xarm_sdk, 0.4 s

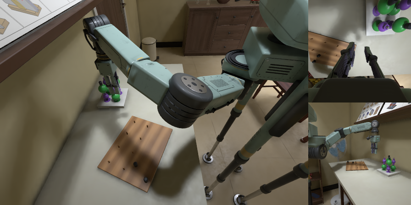R 707 100 181, 1 0 -100, 17 -98 0, 28. Base. Camera 392 511 583, 22 -65 -72, -96 -28 -4
arm.set_servo_cartesian([707.0, 100.1, 180.8, 179.8, -0.5, 10.1])
arm.set_gripper_position(196)
base.move(0.0, 0.0, 0.0)

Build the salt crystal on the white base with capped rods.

arm.set_servo_cartesian([652.6, 177.6, 151.0, 180.0, 0.0, 10.1])
base.move(-0.1, 0.0, 0.0)
